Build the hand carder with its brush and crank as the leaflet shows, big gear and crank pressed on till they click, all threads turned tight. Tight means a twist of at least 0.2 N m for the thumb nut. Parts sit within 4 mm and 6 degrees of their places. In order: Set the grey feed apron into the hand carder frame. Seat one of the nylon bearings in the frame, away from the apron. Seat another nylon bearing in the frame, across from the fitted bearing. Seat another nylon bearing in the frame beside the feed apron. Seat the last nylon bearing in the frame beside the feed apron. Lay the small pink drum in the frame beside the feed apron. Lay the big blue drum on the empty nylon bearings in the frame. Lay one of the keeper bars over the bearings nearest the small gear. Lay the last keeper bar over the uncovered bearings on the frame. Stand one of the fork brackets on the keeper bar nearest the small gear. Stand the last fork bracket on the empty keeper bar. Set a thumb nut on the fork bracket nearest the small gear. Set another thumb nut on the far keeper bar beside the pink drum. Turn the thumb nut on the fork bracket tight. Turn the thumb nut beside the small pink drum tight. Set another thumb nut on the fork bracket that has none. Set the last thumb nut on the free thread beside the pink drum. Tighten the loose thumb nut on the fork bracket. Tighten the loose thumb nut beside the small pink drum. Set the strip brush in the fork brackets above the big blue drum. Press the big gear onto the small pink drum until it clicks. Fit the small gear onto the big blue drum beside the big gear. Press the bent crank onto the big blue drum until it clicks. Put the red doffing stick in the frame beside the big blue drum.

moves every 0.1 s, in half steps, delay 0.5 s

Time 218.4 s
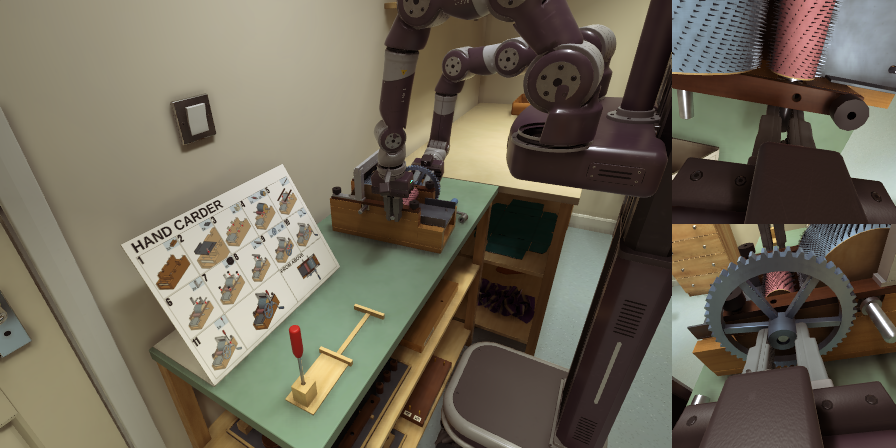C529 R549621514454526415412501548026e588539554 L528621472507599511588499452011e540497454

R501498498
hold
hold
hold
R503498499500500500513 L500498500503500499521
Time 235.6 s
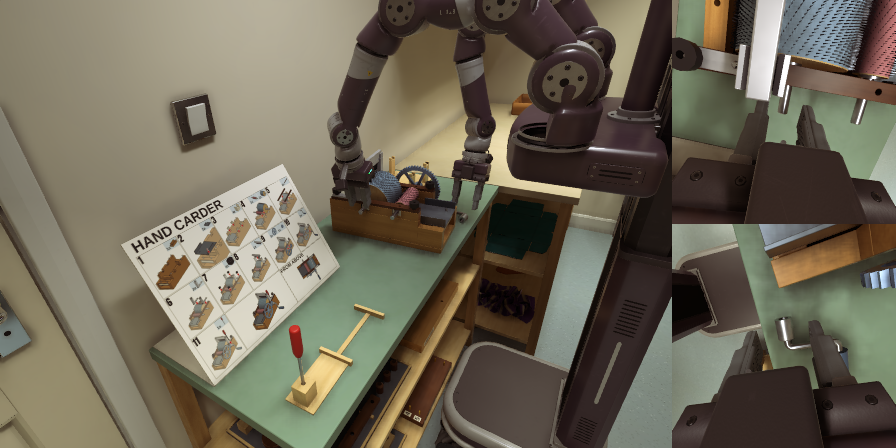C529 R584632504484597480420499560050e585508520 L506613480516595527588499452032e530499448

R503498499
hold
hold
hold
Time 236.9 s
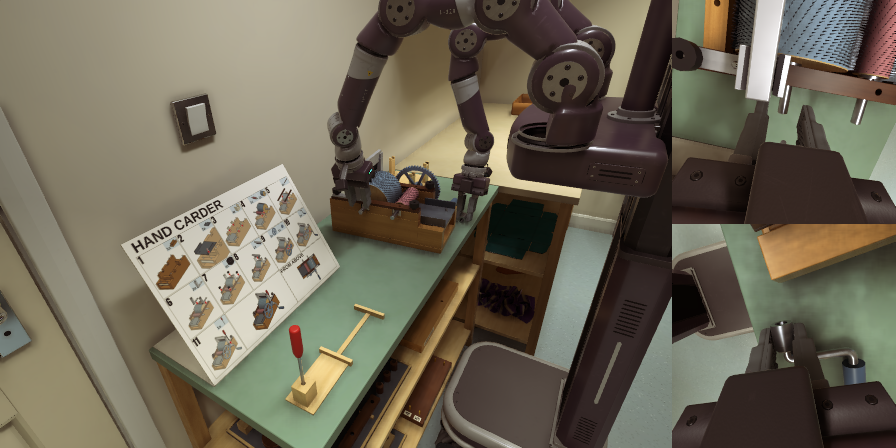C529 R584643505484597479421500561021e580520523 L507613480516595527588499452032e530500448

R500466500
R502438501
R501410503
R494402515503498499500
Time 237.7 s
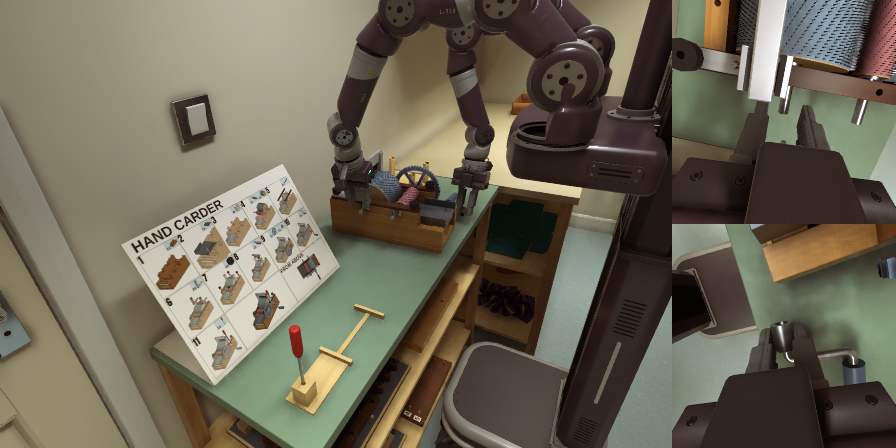C529 R584636505484597480421500561021e580513523 L506613481516595527588499452032e530500448

R433498605519496486500
R431496593511498487500
R436498565503498493500e473514530
R439498540493498497500
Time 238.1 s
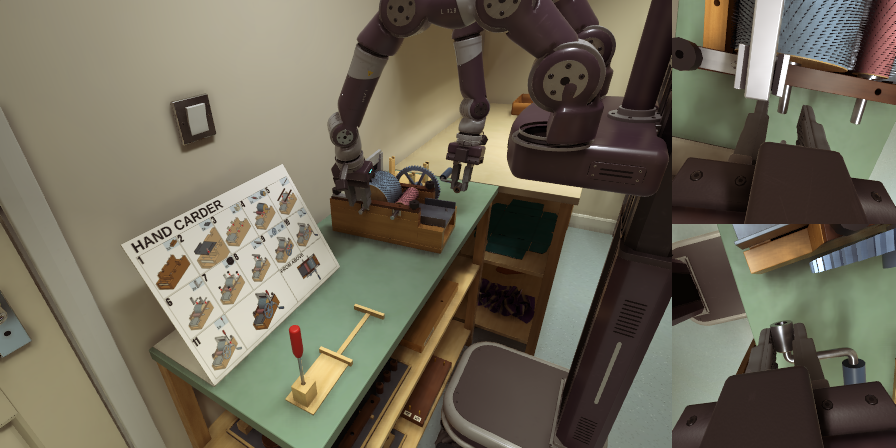C529 R579620514487598489419496559021e585494522 L507613480516595527588499452032e530500448

R435494524485496500500
R440496517485494505500
R426498514480492512500
R408498505474488518500
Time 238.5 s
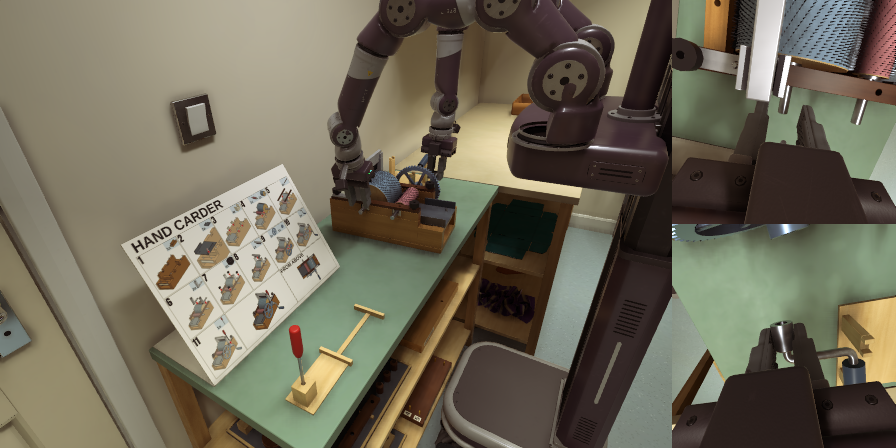C529 R566620534496600502417496556021e580494529 L506613481516595527588499452032e530500448

R419498492478490517500
R449500482486496514500
R476498484
hold
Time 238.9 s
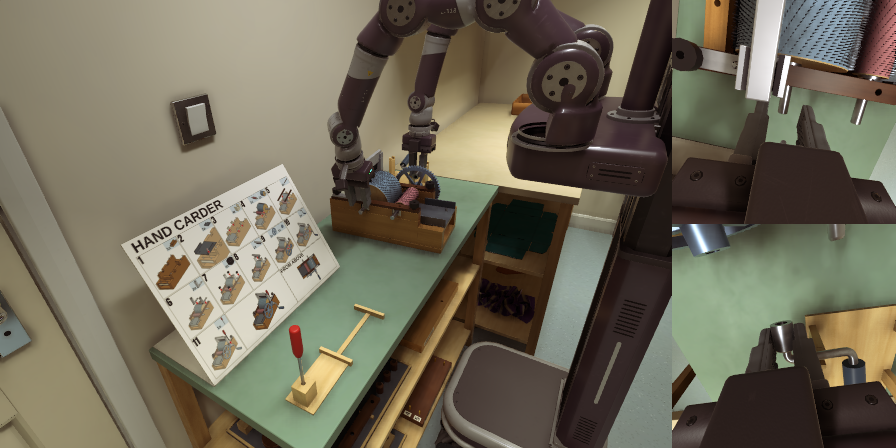C529 R553620541497600494416501554021e578498532 L507613481516595527588499452032e530500448

hold
hold
R502500501500498500500
hold
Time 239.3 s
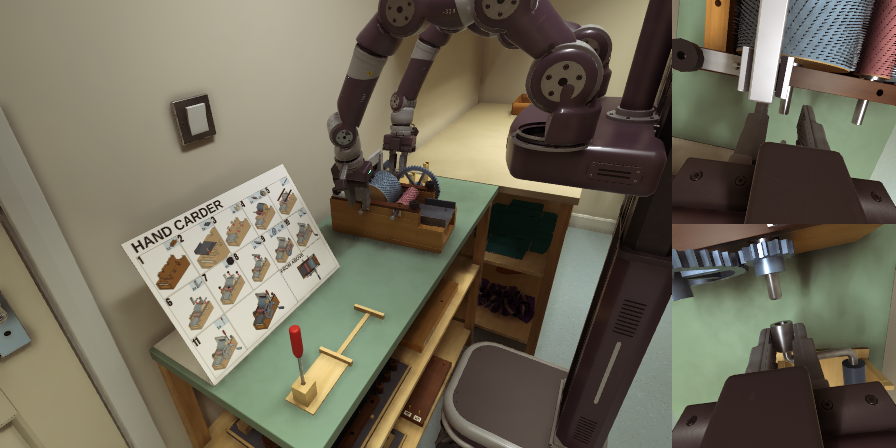C529 R537620539488597478412500548021e577505535 L506614481516595527588499452032e530500448

L504506501500500500497
L506520507
L509530510499500502500
L509532510
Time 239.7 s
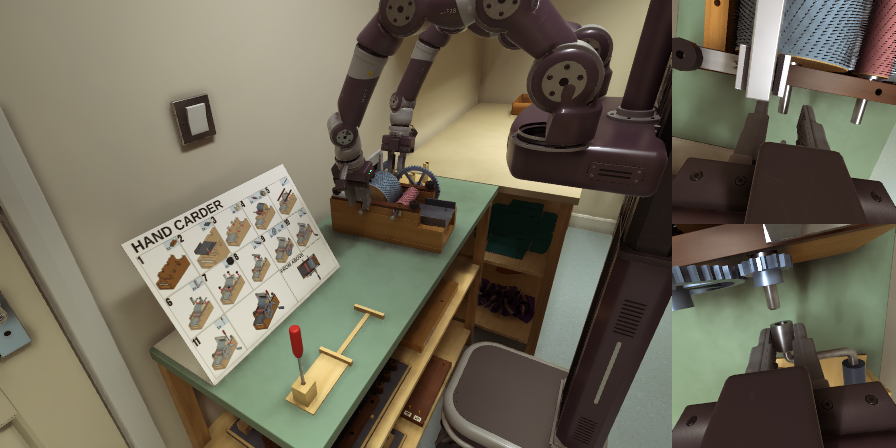C529 R536620538487596477413500549021e576505534 L506613481516595527588499452032e530500448

L506524507
L503510503
hold
hold
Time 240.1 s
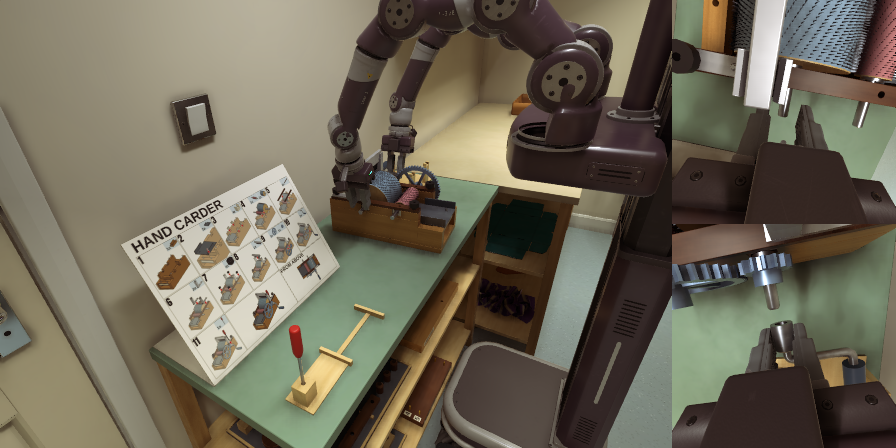C529 R536620538487596477412500548021e576506534 L507616481516595527588499452029e530501449

hold
L503498499500502500471
hold
L503498499500500500500
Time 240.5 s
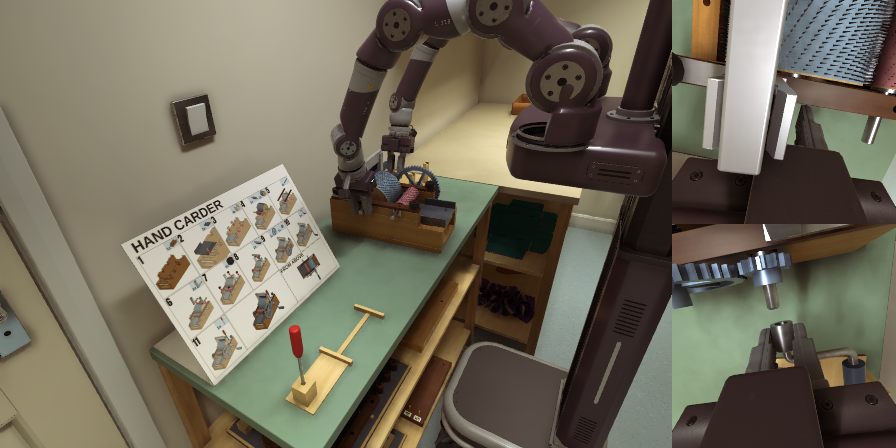C529 R536620538487596477412500548021e576506534 L508621483516595526588499452029e529506451

hold
hold
hold
R503496497
R504492495501502498500
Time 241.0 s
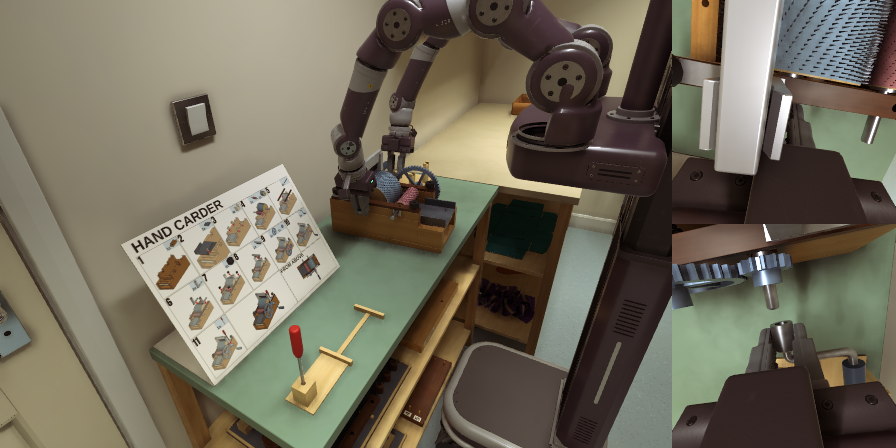C529 R536620538487596477412500548021e576506534 L508621483516595526587499451011e529506451

R503490493
R504490491499502497500
R502496490
R498500493
R497504492
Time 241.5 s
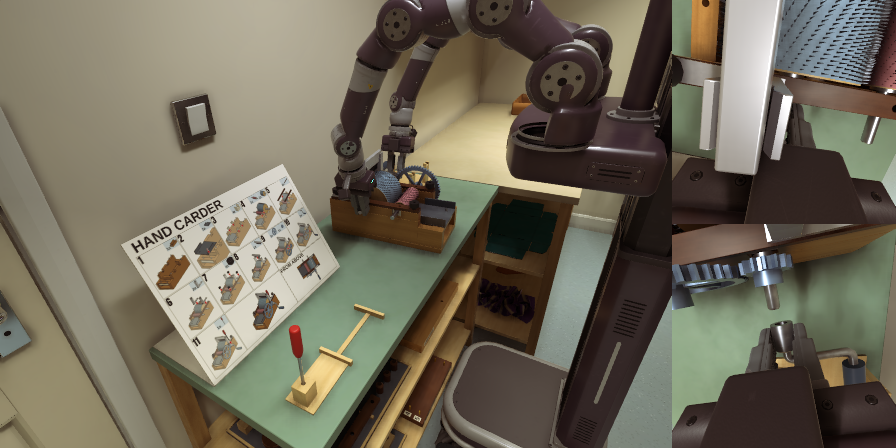C529 R536620538487596477412500548021e576505534 L508621483516595526587499452012e529506451

R497504492
R498504493
R498502493
R498502495
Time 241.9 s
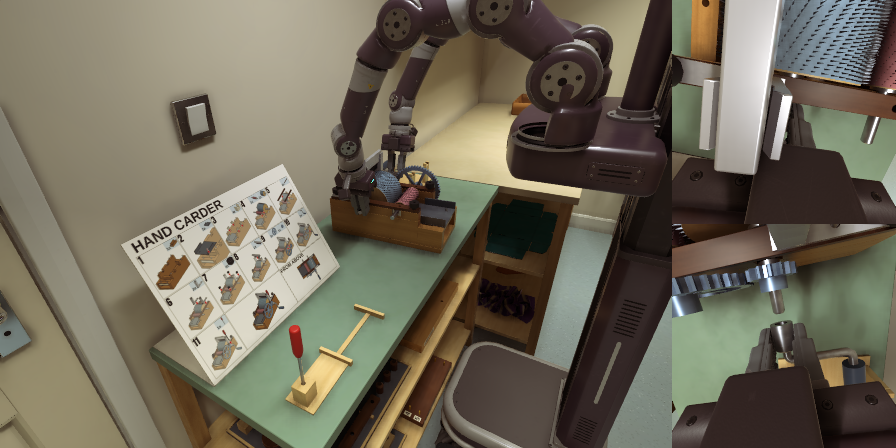C529 R536619536489597476413502549021e576504533 L508621483516595526587499452012e529506451

R498502495
R503498499
hold
hold
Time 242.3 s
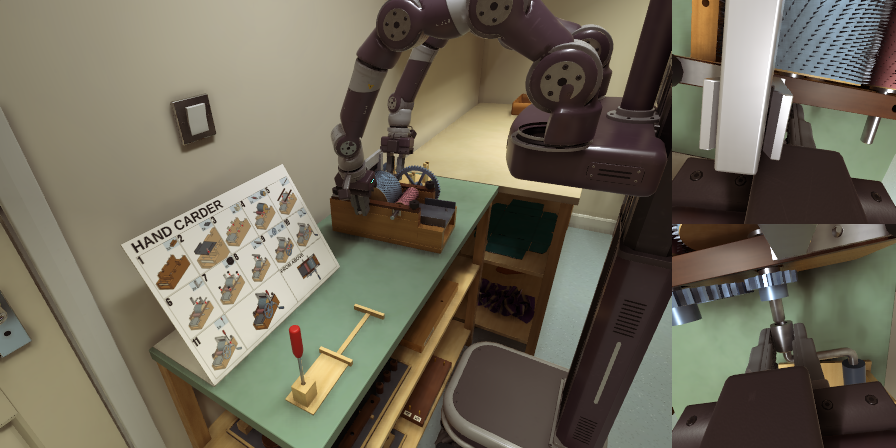C529 R535620535489597476413502549021e575505532 L508621483516595526587499452012e529506451

hold
hold
hold
R501500498
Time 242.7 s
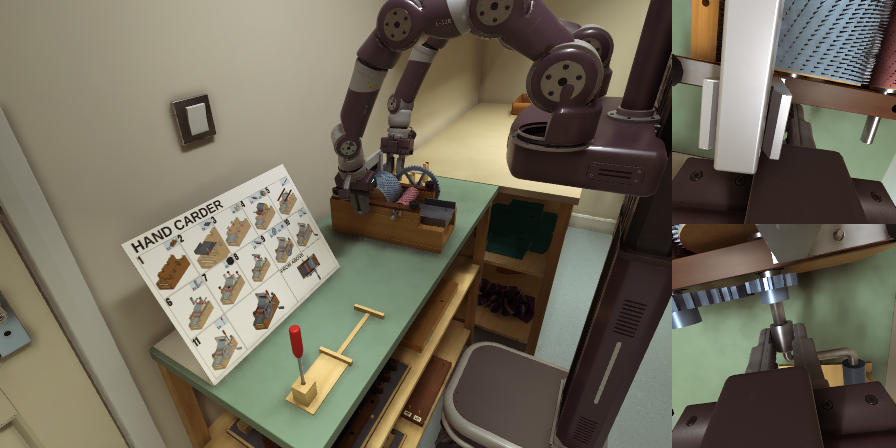C529 R535620534489596476413502549021e575506532 L508621483516595526588499452012e529506451

R501500498502500501500
R498500499
R496500500
R494496500
R496494500
R499492497
R501492496
R504494495
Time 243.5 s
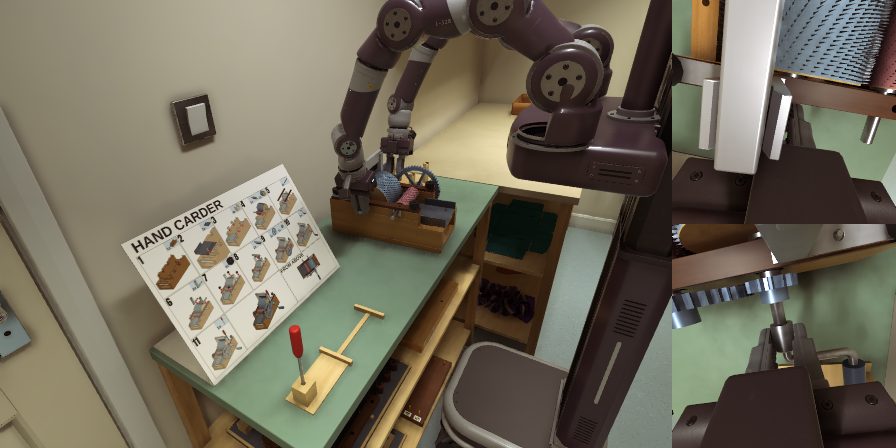C529 R535620535489597477413502549021e575506532 L508621483515595526588499452012e529506451

R505496493
R505498493
R504502495
R501504496
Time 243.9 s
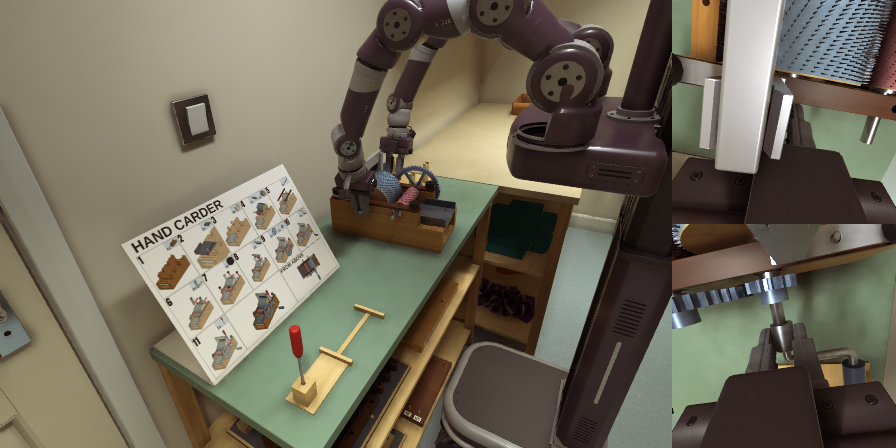C529 R535620535489597477413502549021e575506532 L508621483516595526588499452012e529506451

R500502500
R498500499
R497498497
hold
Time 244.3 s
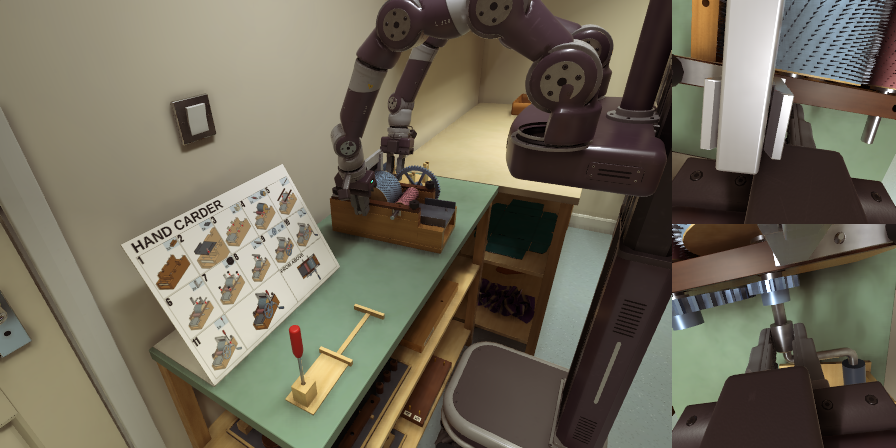C529 R535620534489597477413501549021e575505531 L508621483516595526587499451012e529506451

R500498500
hold
hold
R498498493
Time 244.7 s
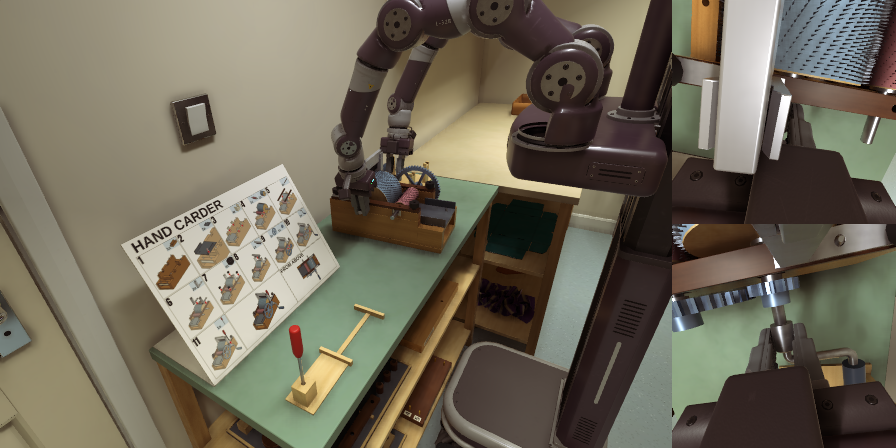C529 R535620534489597477413502549021e575506532 L508621483516595526588499452012e529506451

R496496488
R493496484
R493498484
R493498484
R495498485
hold
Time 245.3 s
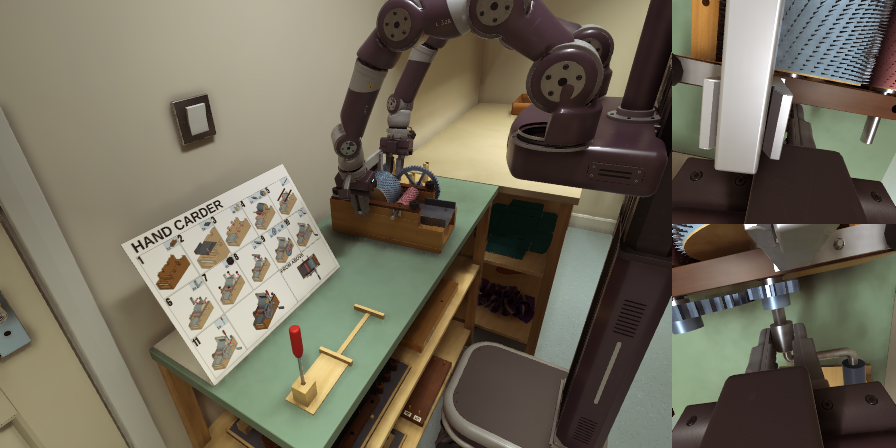C529 R534620533489597477413501549021e574506531 L508621483516595526588499452012e529506451

hold
hold
R493496484
R491496479
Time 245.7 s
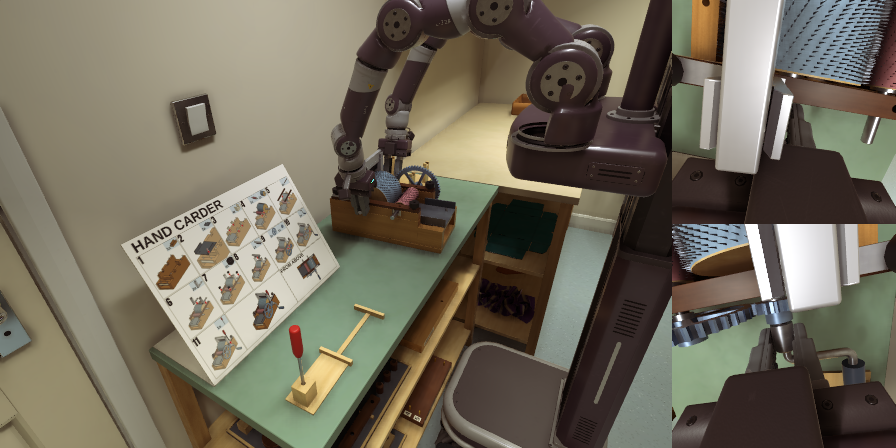C529 R533620530489597477413501549021e573505529 L508621483516595526588499452012e529506451

R489496479
R489498479
R491498479
hold
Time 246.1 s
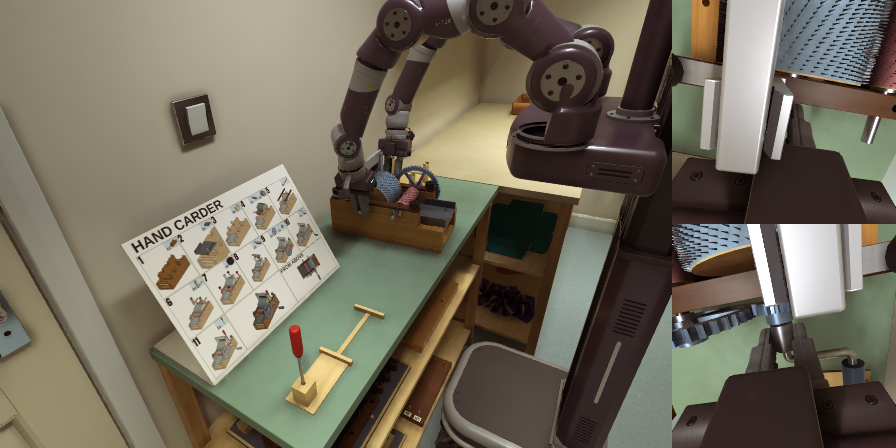C529 R533620530489597478413501549021e573505528 L508621483516595526588499452012e529506451

hold
R498498493
R502498501
R503498503
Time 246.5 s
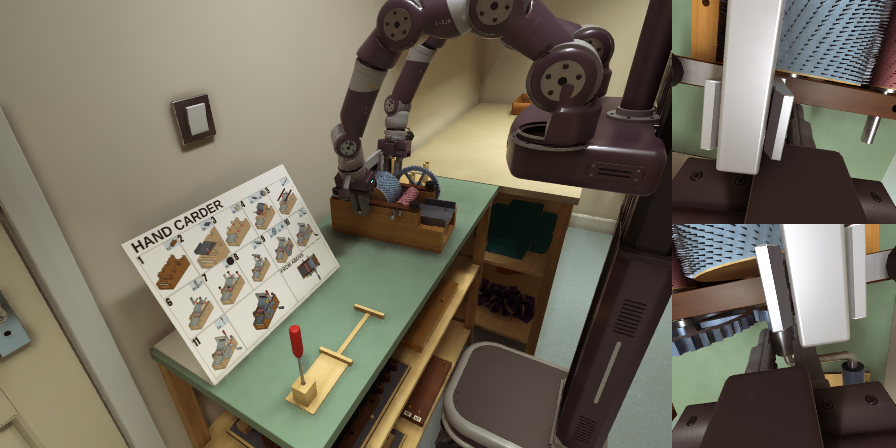C529 R532620529489597479413501549022e573505527 L508621483516595526588499452012e529506451

hold
hold
R503498499500500500500 L503498499
hold
hold
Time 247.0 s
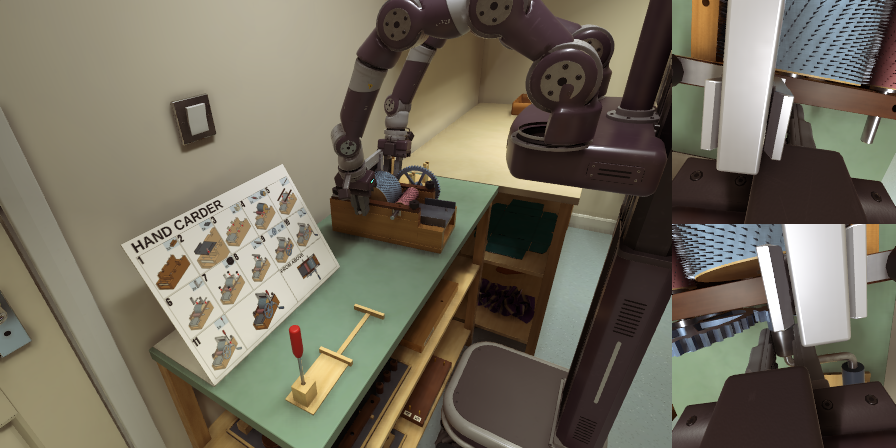C529 R532620529489597478413501549021e573505528 L508621483516595526587499452012e529505451

L502498501
R502498501500500500515 L502498501500500500520
hold
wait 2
R504490501 L501490496
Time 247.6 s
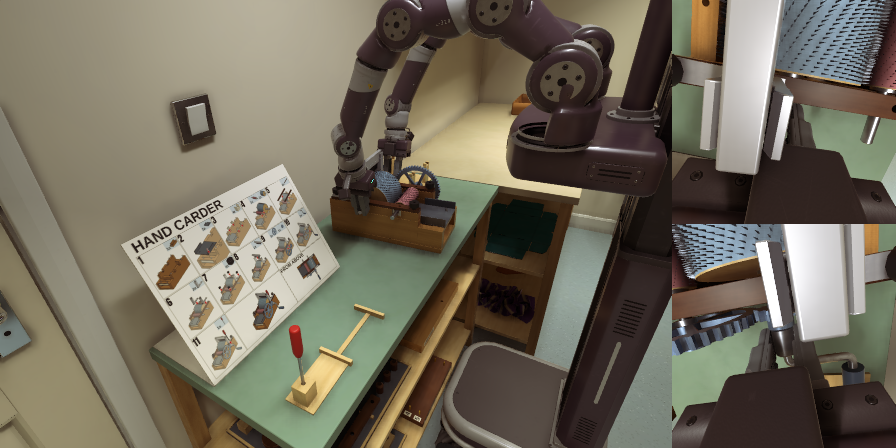C529 R532620529489597478413501549021e573505528 L508621483516595526588499452012e529505451

R508468507497502501500 L496466488
R510452513 L489452468500496500500
R509448514 L481460434500484500500
R509458510 L475474404498472499518
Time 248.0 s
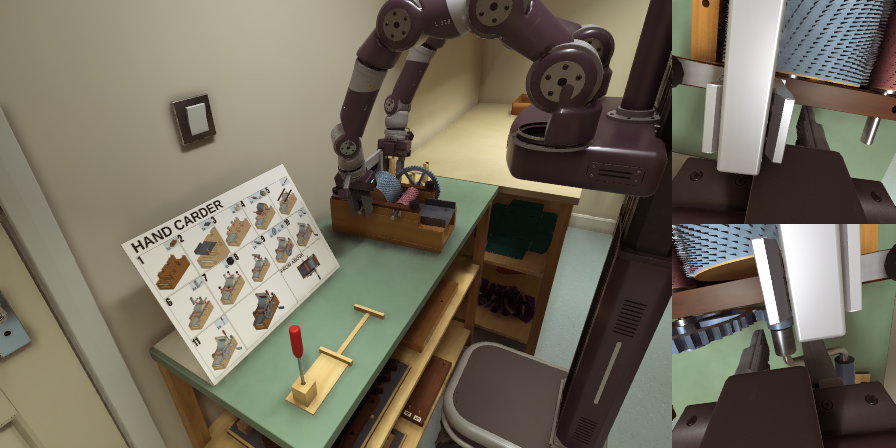C529 R532620529489597478413501549036e573505528 L508621483516595526588499452032e529506451

R503476503 L472482390498466499500
L470484385497464501500
L471486383496464500500
L473486384496466500500
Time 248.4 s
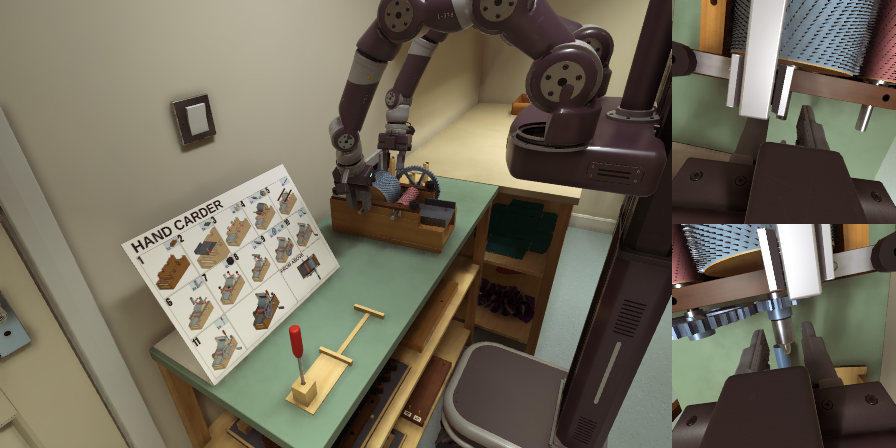C529 R533614531488597477413501549036e575501529 L506615480515595526588499453032e530501448

L473486384496466499500
L471484383498464499500
L471484383497464501500
L471484383496464500500
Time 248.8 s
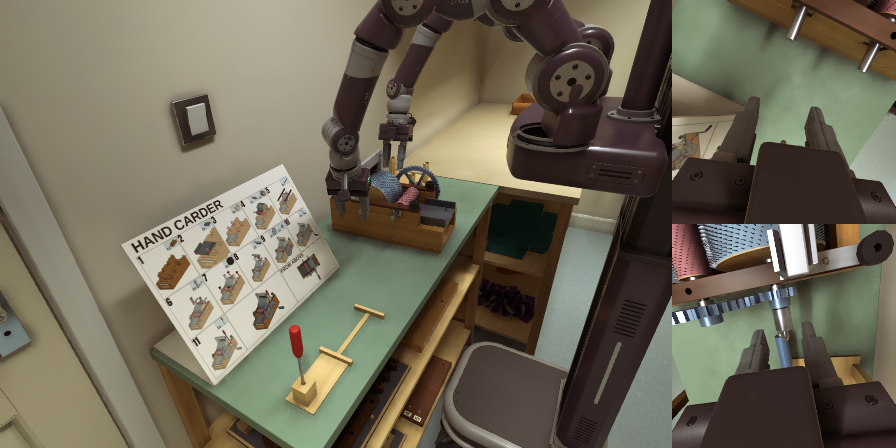C529 R534609532488597477413502549036e577497529 L501611458509595529597499474050e529495433

L472484386496464500500
L472484386496464500500
L471484383496466500500
L472486381496464500500
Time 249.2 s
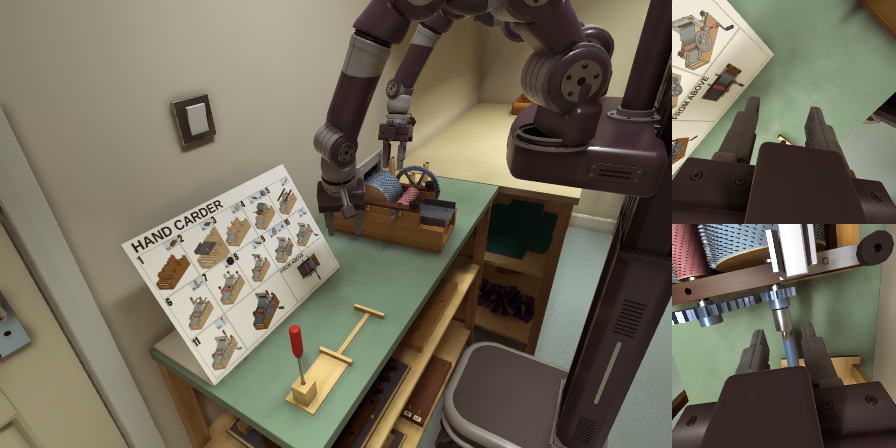C529 R534609532489597477413502549036e577497529 L494608434502596529600498500050e528492417

L473484384496464499500
L473484384498464499500
L471484383497464501500
L473484384496466500500
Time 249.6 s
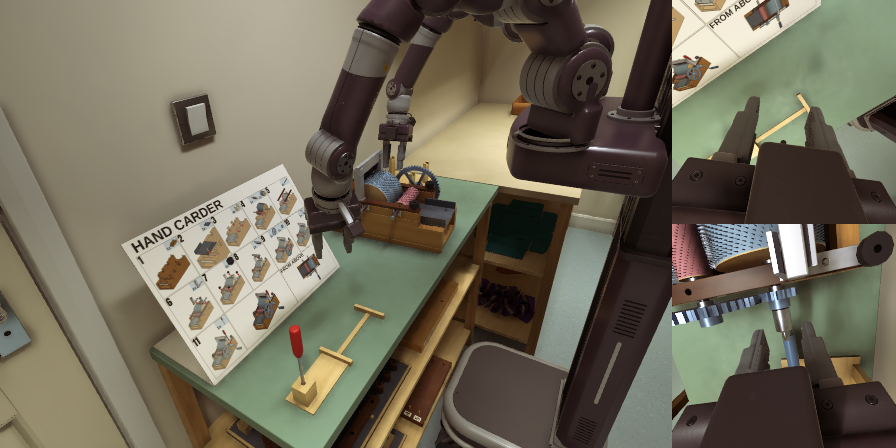C529 R534609532489597477413502549036e577497529 L488604409494596527596498526050e530491403

L475484389496466500500
L479492406496470500500
L486510438497480501500
L494518467497490501500
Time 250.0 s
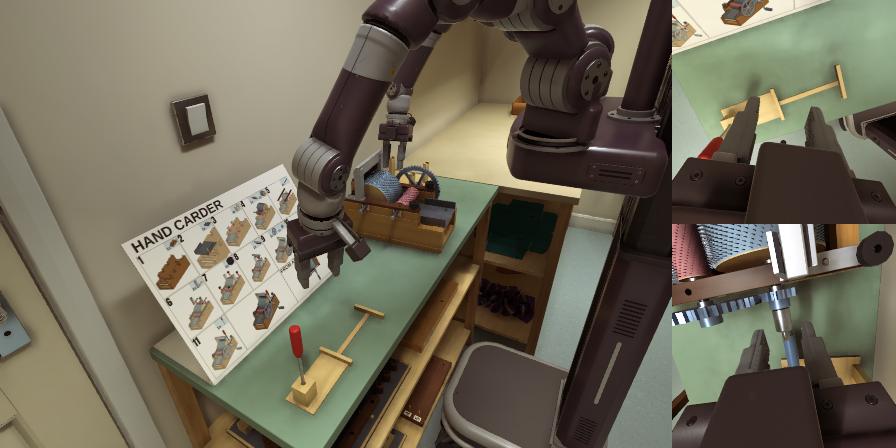C529 R534609532489597477413502549036e577497529 L482602384488596524586498550050e531494390

L499512487
hold
hold
hold
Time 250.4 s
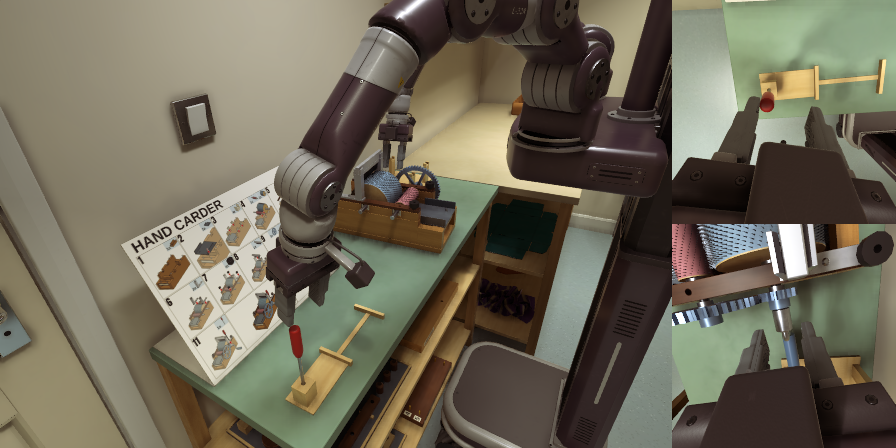C529 R534609532489597477413502549036e577497529 L476599361483597518572499570050e531499380

L502498501
R504498501 L502500501500500500486
R511504515 L499512508
R520512531500498500500 L495528517499498502500
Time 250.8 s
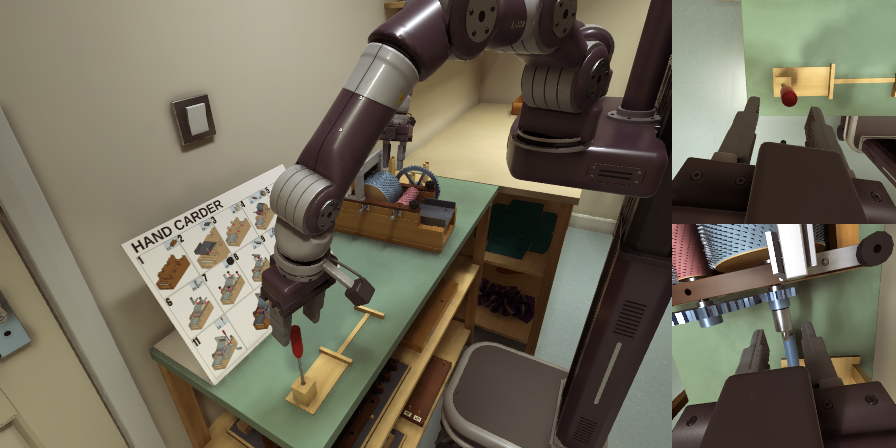C529 R534609532489597477413502549036e577497529 L475602357482597517569500573050e531502377

R531520551 L495538517
R541526566500498500506 L499538508
R544526569 L501524503
R540524567 L503508499499500502464
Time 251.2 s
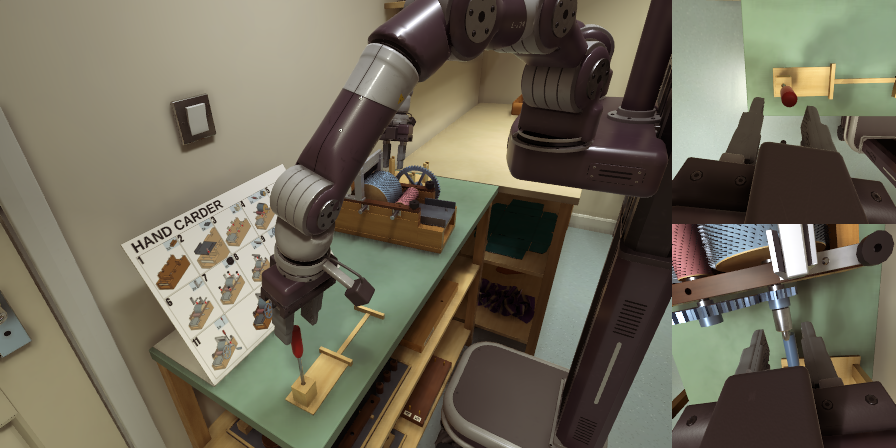C529 R534609533489597477413502549036e577497529 L475603357482597517569500573036e530503378

R534520554
R525516540
R515508521
hold
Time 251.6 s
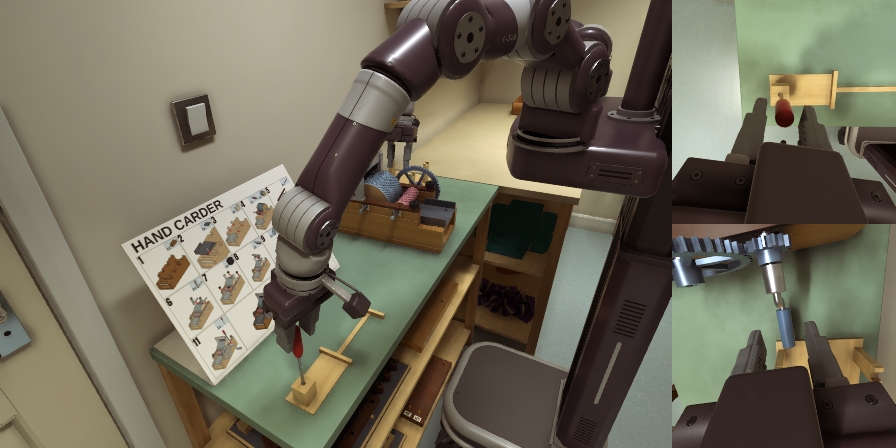C529 R540614544489596476412502548042e580500537 L474611360482597516568500573036e528508378

R502498501
L504496501
L504476501
R502498501499498502500 L502450501
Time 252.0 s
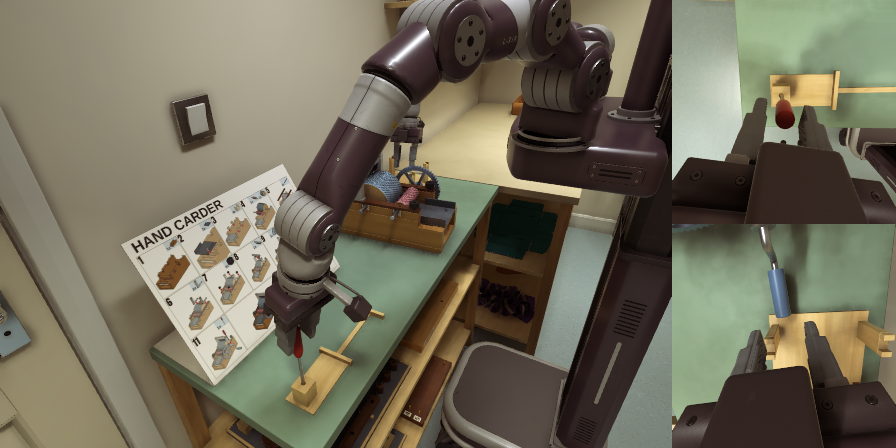C529 R546618555489596476412502548042e584505545 L474611360481597516568501573024e528509378

L502424501
R504500500500500500500 L504406501
L504392501
L505384504
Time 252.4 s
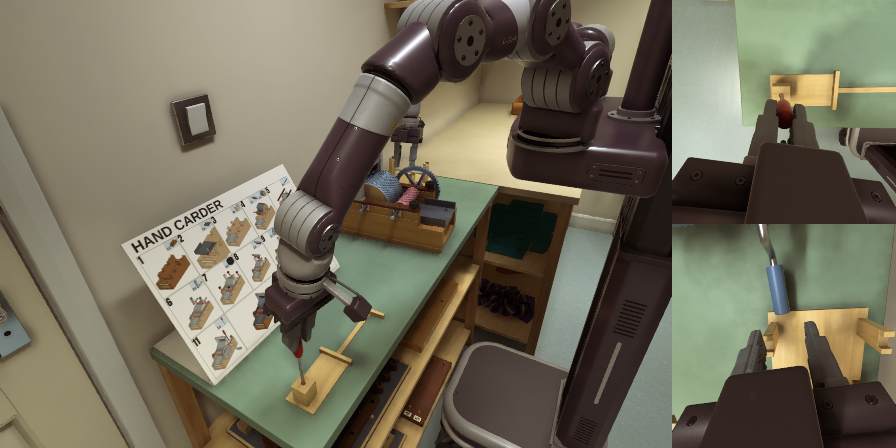C529 R546618555489597476412502548042e584506545 L474611360481597516568501573016e528509378

R502498501 L508390524501502498500
L511402554501506498500
L515430583501510498500
L518462606501514498500
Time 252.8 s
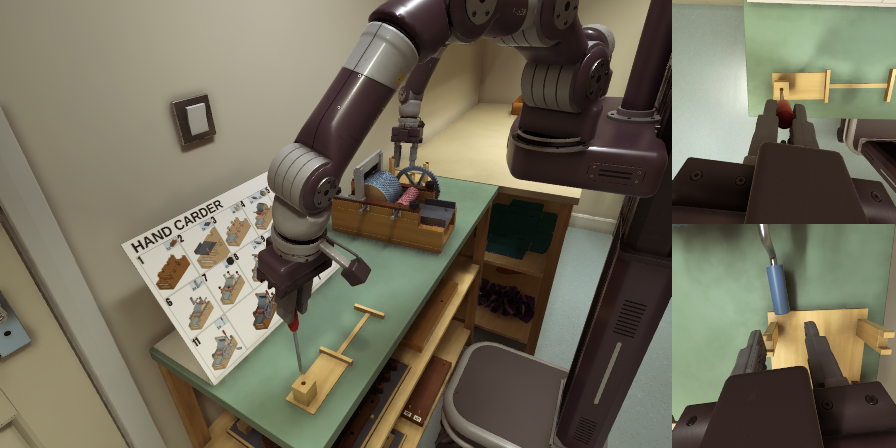C529 R546618555489596476412501547042e584506545 L474594360481597515568502573016e531498380

L520486618503514499500
L521494620503514499500
L522496618503514499500
L523498621502516501500
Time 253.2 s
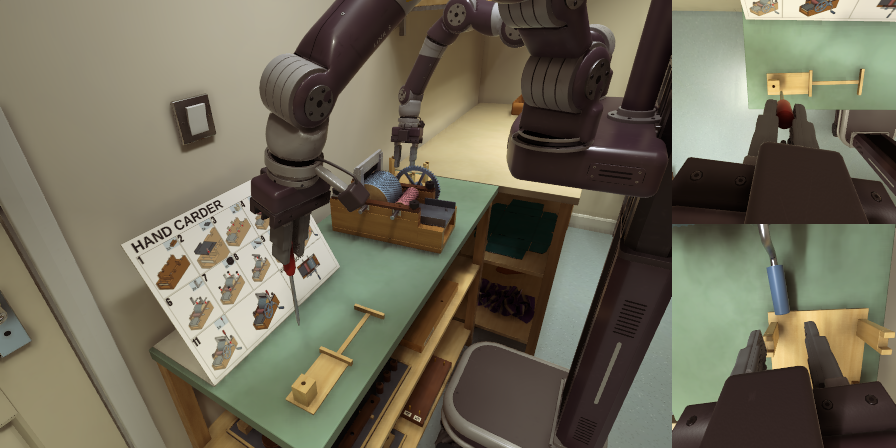C529 R546618555489597476412502547042e584506545 L475573367481597516570502572016e537483386

L523498621500516500500
L521498620501514498500
L521498622503514499500
L521498622503514499500
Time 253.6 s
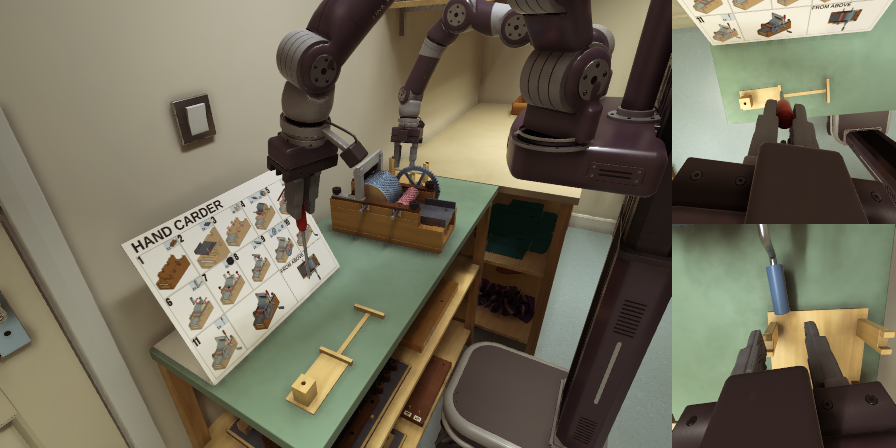C529 R546618555489597476412502547042e584506545 L478570392484597518577501564016e541474399

L521498620503514499500
L521498620502514501500
L523498621502514501500
L523498621503514499500
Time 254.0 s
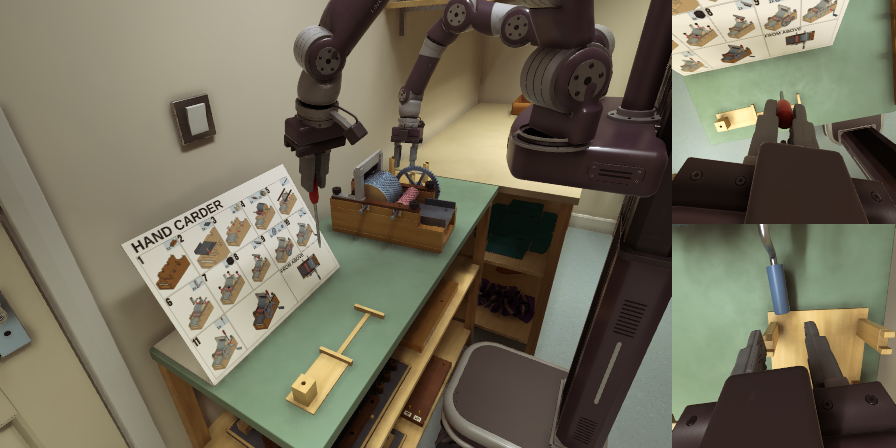C529 R546618555489596476412502547042e584506545 L482570417486597519583501556016e544470411

L521498620503514499500
L521496620503514499500
L521496620503514499500
L521498620502514501500
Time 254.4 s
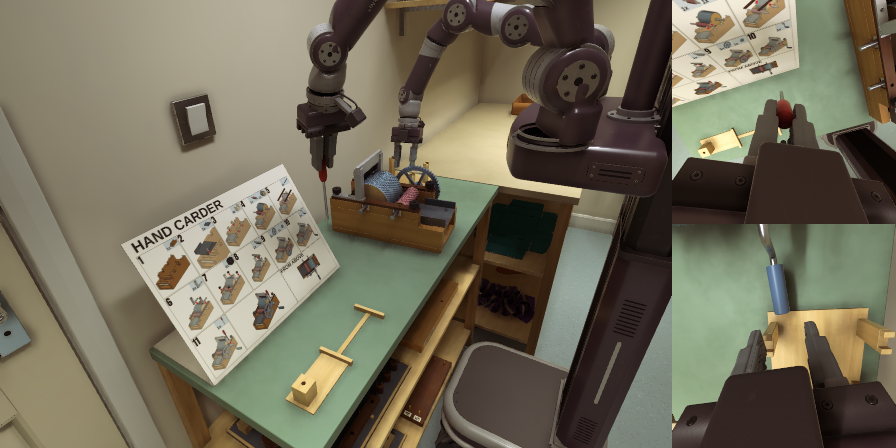C529 R546618555489597476412502547042e584506545 L486570443488597520588501547016e545469422

L521498620502514501500
L522498618503514499500
L522500618503516499500
L522504618502516501500
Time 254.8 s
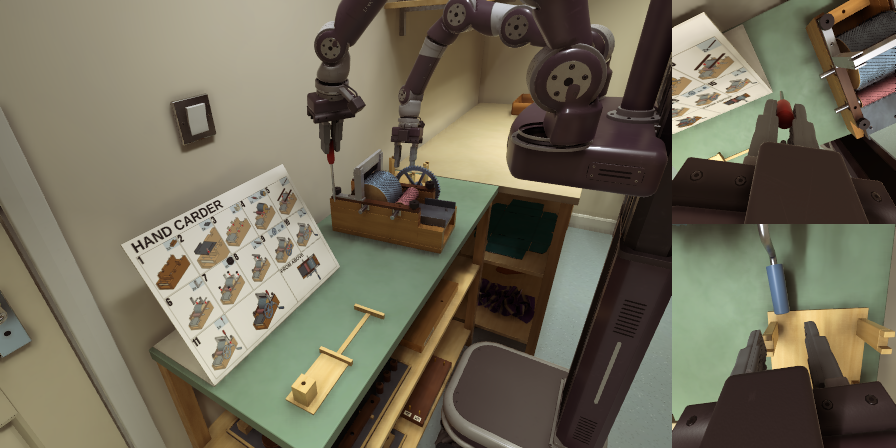C529 R546618556489596476412501547042e584506545 L490569468491597521592500538016e546470434

L520520607502512501500
L518540591502510501500
L511562558
L505580526504502500500
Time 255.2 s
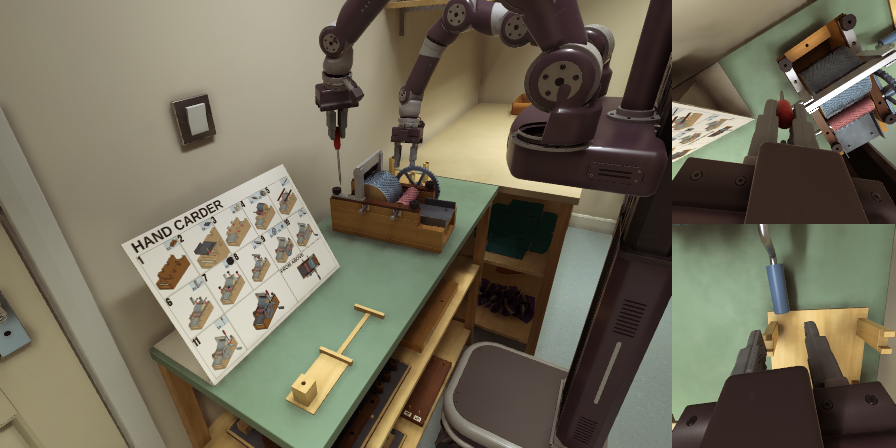C529 R546618556489596476412501547042e584505545 L494569494494597522596500528016e545474447

L502578505
L501562498502500501500
L501534496
L501512496
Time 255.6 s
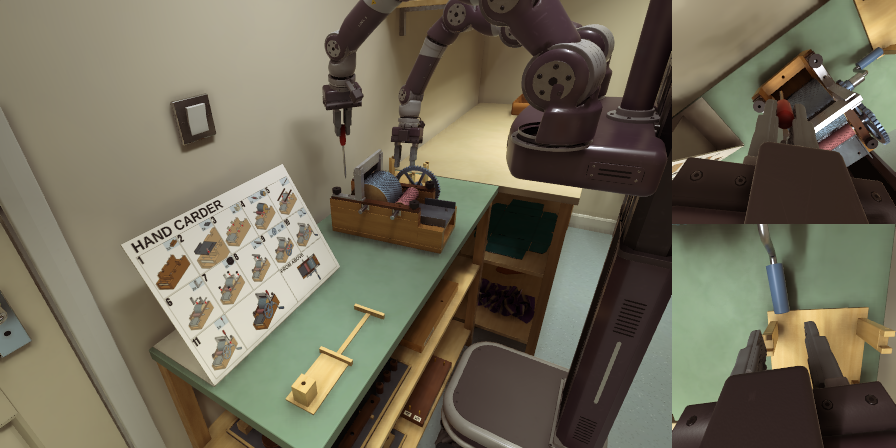C529 R546618556489596476412501547042e584505545 L497576515496597522598500520016e544483460

hold
hold
hold
hold
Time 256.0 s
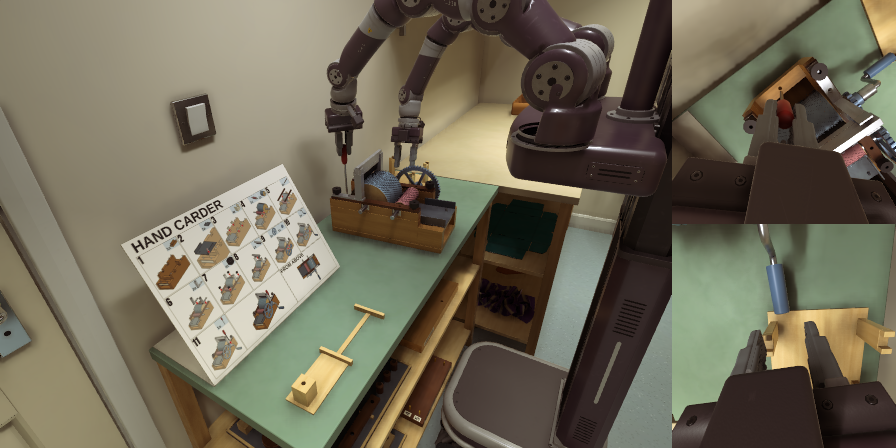C529 R546618556489596476412501547042e584505545 L497590517496597523598499520016e541492464

R500498496
L501498496
hold
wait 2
L503514497
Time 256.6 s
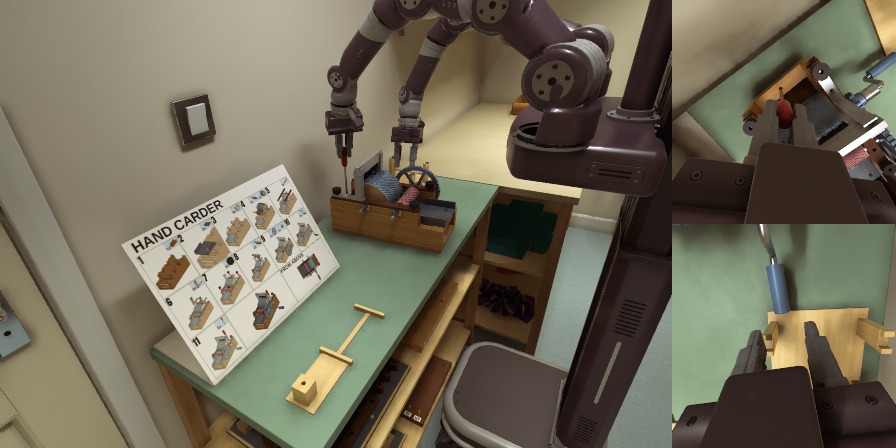C529 R546618556489596476412502547042e584505545 L497591516496597523598499520016e540493465

L501528496502502501500
L501522496
hold
hold
hold
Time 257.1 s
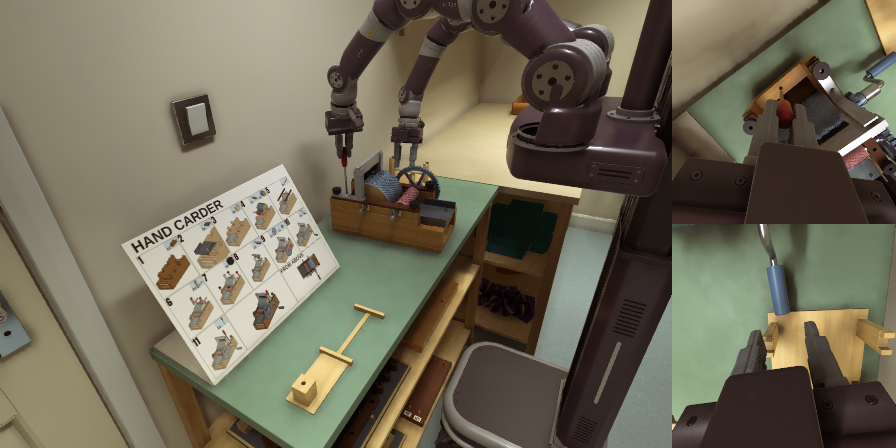C529 R546618555489596476412502547042e584505545 L497591516496597523598499520016e540493464

hold
hold
L501502498501500498500
L501508498
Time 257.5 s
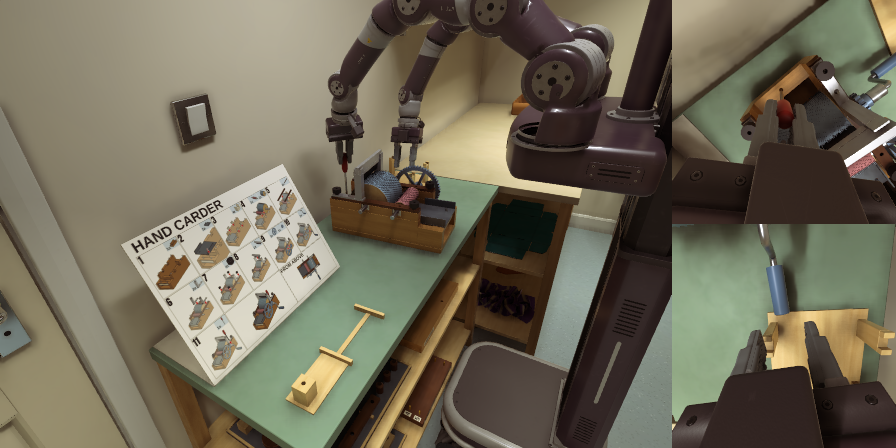C529 R546618555489596476412502547042e584505545 L497595516496597524598499519016e539496465

L503510499
L502508501
L501508498
L501510498
L501510498
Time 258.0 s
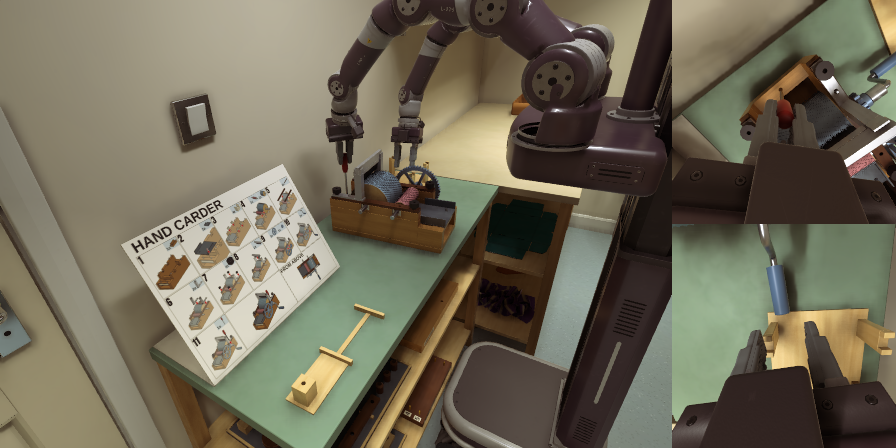C529 R546618555489596476412502547042e584505545 L497596516497597524598499519016e539496465

L503510499
L503508499
L501508498
L501510496
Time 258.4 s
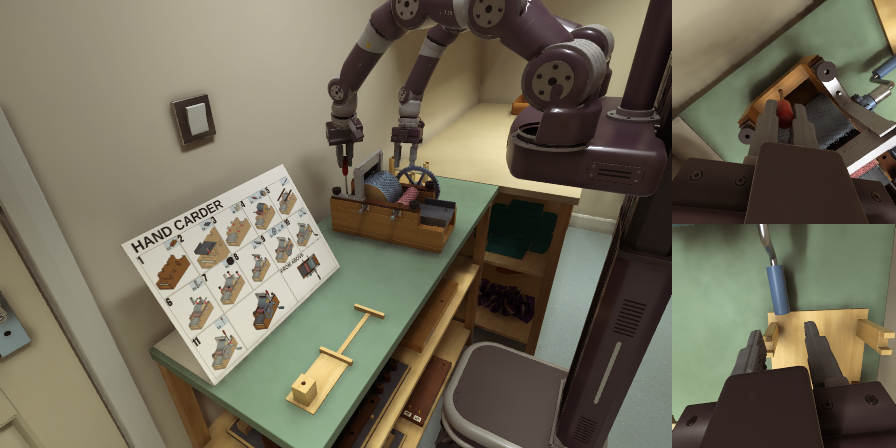C529 R546618555489596476412501547042e584505545 L497598516497597524598499519016e539498465

L501510496
L503510499
L503510499
L501510498
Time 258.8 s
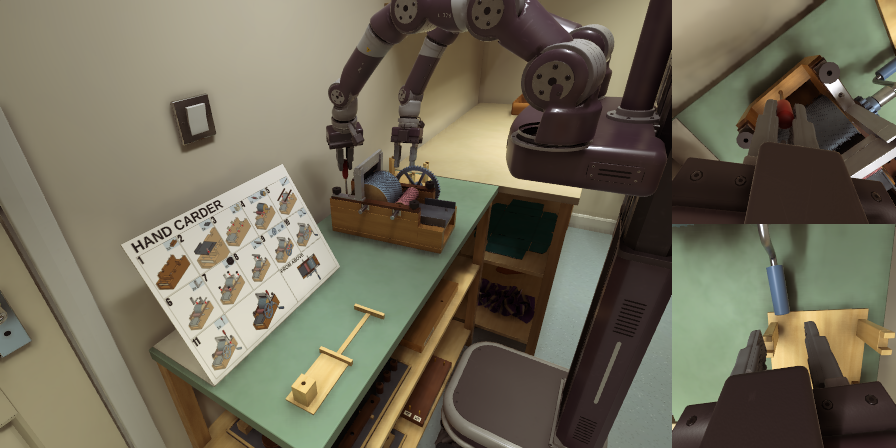C529 R546618555489596476412502547042e584505545 L497601516497597524598499519016e538499466

L501508498
L501506498
L503506499
L503506499
